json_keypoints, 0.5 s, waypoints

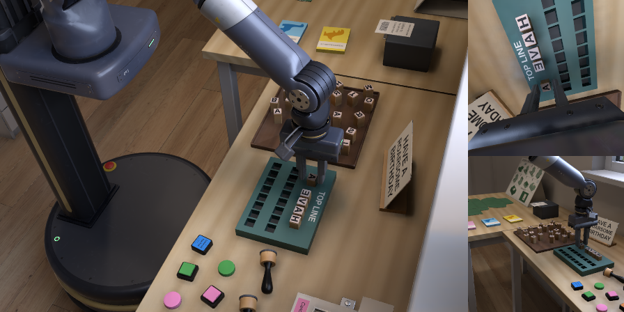R 643 -137 48, 1 0 -100, -100 0 -1, 28. Base. Camera 850 -839 869, -33 62 -72, 92 37 -10
{"arm": {"points": [641.9, -137.5, 167.6, 667.2, -137.2, 47.9, 619.4, -137.0, 47.3]}, "base": [0.0, 0.0, 0.000]}

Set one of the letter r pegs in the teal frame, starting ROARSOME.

{"arm": {"points": [639.3, -78.9, 196.9, 663.2, -82.3, 77.0, 616.0, -74.8, 76.9]}, "base": [-0.1, 0.0, 0.000]}
